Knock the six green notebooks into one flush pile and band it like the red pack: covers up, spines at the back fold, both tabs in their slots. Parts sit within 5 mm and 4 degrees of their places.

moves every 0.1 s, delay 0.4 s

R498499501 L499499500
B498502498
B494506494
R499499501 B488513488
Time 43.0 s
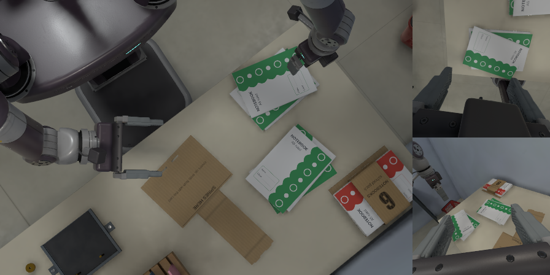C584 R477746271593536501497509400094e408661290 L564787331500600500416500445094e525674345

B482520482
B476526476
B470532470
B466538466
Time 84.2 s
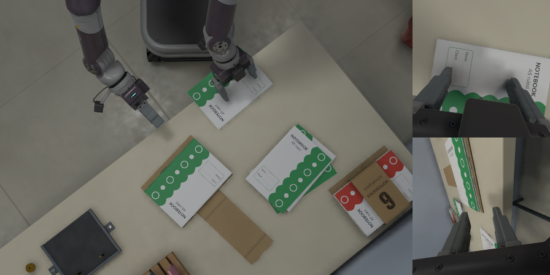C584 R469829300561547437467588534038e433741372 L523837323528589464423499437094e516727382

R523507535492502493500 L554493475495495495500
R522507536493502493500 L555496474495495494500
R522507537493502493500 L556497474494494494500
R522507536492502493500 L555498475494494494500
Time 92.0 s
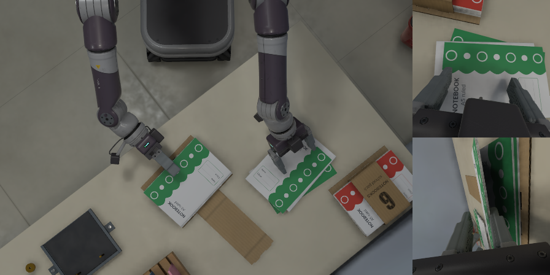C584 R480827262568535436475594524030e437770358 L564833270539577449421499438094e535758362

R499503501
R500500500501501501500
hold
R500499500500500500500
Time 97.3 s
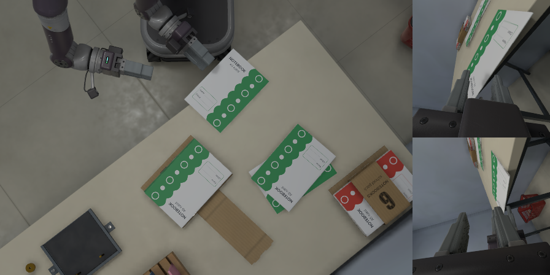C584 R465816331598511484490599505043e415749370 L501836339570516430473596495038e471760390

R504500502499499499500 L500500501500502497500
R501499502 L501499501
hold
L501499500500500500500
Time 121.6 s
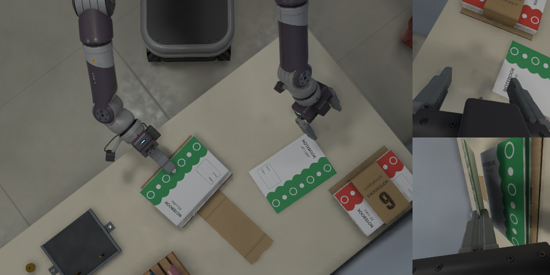C584 R478820263568534435475594524002e436763360 L582823295549577458435500424094e541737374

hold
R500499502
hold
hold
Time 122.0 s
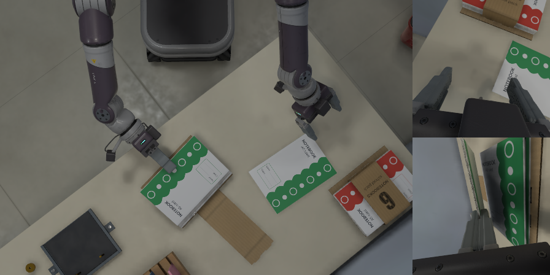C584 R478820263568534435475594524002e436763360 L582823295549577458435500424094e541737374

R502504500 L493501490500503500500
R503509498 L487503478500507500500
R503509497 L481506467500510501500
R501506499 L478507461499511501500
R500502501 L477509462499510500500
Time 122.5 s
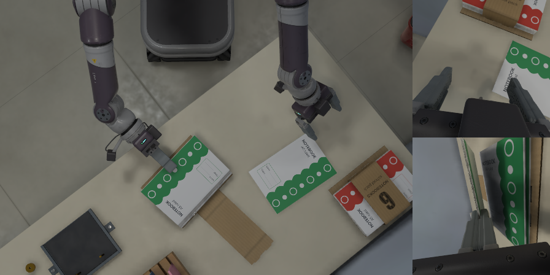C584 R479821263568534435475594524002e436764360 L581823294548577457434500425094e541738373

R499500502500499500528 L480511468499508500500
L484513475499505500500
R500501501 L489515481
R500504502502500502500 L493513487499501500500
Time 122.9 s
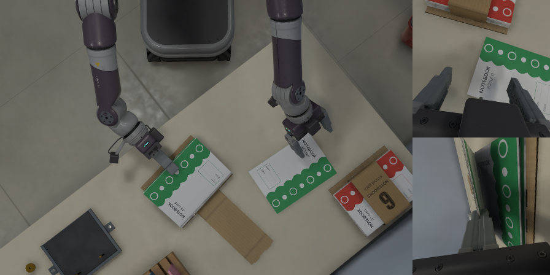C584 R479824262568534435476594523002e436768359 L572827278542577451424500435094e539748367

R500508503504500505500 L495511491
R499510503505500506500 L496512497
R499511502505500506500 L498513500
R499506502504500504500 L499508501
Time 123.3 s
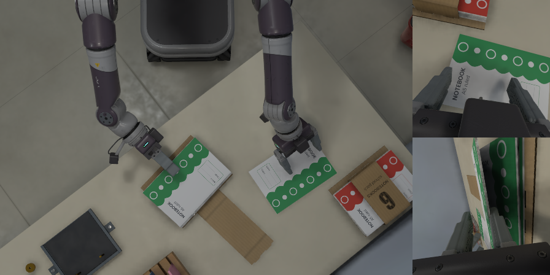C584 R479825262568536436474593525030e436768359 L567833269539577449421500438094e537760362

R499501501 L500506502
hold
hold
hold
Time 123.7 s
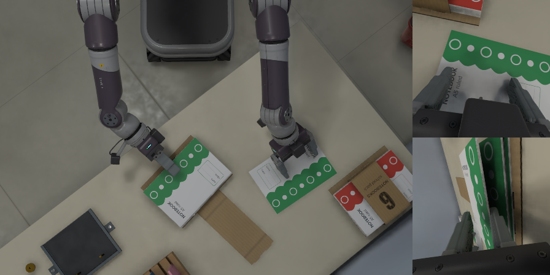C584 R479829263565545439467589531030e437769359 L566836268539576448421499439094e536765361

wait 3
R500499500
hold
hold
L495506509502500501500
L490506516
L481506528503500502500
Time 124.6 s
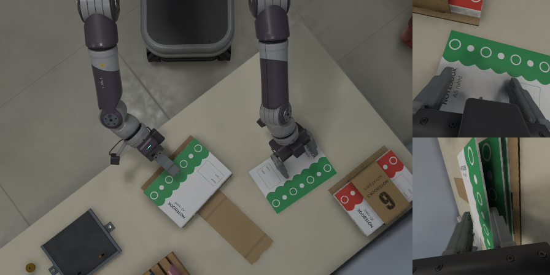C584 R479829263565545439467589531030e437769358 L566836268539576448421499439094e536765361

L474506537504500503500
L471506541505500503500
L471506541505499503500
L471506541505499503500
L470505542505499503500
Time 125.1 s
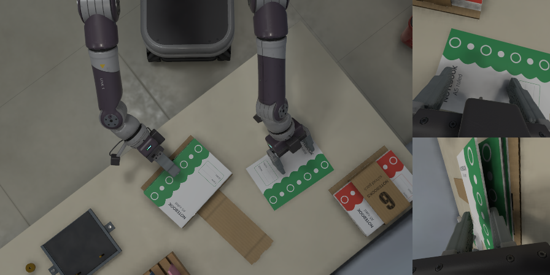C584 R479829262565545439467589531030e437769358 L561836274538577449421499439094e533754364

L470505542506500504500
L471505542506500504500
L471505541505499503500
R499499502 L471505541504499503500
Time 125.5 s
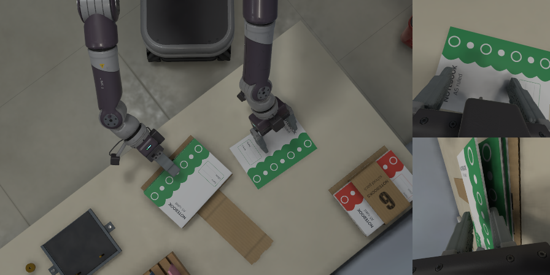C584 R479829262565545439467589531030e437769358 L549837290535580452421499439094e527743370

R497499504502500502500 L471505541505500503500
R495499506504500505500 L471505541505500503500
R492500508506500507500 L471505541505500503500
R490500510507500508500e499495501 L473505539505500503500e485488508
